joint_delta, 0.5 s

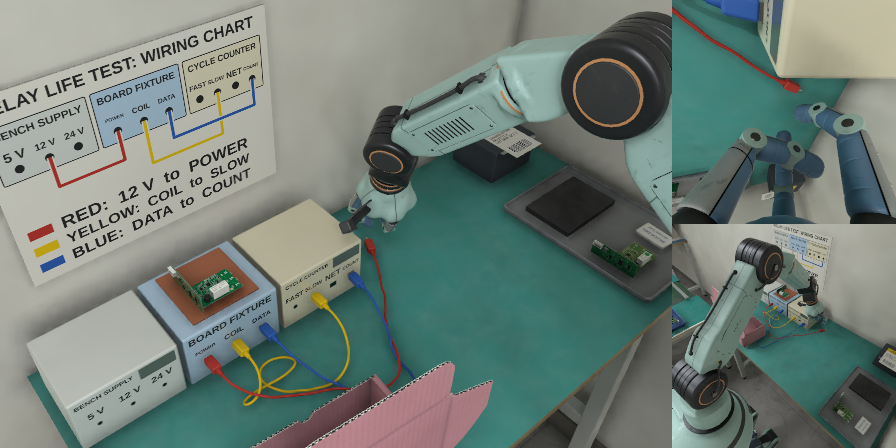R joints -7 36 89 -29 35 52, 604 16 895, 29 -22 -93, 87 -36 35, 31, tips 0 28 102, 18 11 147, -19 10 147. Torso joints 255. Base. Camera -20 637 1681, 57 -48 -67, -64 -77 0

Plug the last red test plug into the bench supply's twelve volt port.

R524477639237277684501t500500500i499501500m500500499
